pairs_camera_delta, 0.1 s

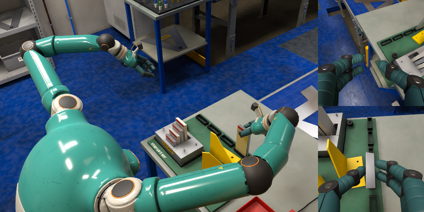R 327 93 1231, -30 23 92, 83 -41 38, 15, tips 0 -17 146, 12 16 147, -12 16 147. L -34 -146 1408, 76 46 46, 8 64 -76, 25, tips 0 22 145, 12 -21 147, -12 -21 146. Base. Camera 1038, -8 -76 -64

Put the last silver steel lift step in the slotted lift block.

R: grip=-10 thumb thumb_x=+0 thumb_y=+6 thumb_z=+0 index index_x=+0 index_y=-6 index_z=+0 middle middle_x=+0 middle_y=-6 middle_z=+0 | L: position x=+0 y=+0 z=+0 grip=+1 thumb thumb_x=+0 thumb_y=+0 thumb_z=+0 index index_x=+0 index_y=-1 index_z=+0 middle middle_x=+0 middle_y=-1 middle_z=+0
